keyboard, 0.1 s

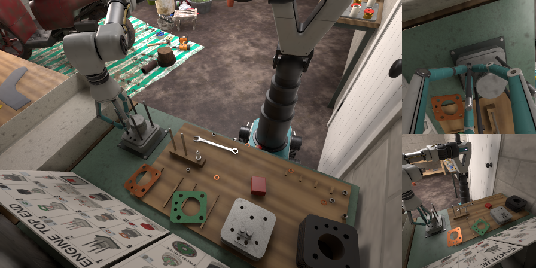R -312 570 509, 0 100 0, 96 0 27, 11, tips 0 -11 199, 11 6 199, -12 6 199. Base. Camera 662, -6 78 62, 100 7 0

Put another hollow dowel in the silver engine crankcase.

> x3 thumb 0 2 0 index -1 -2 1
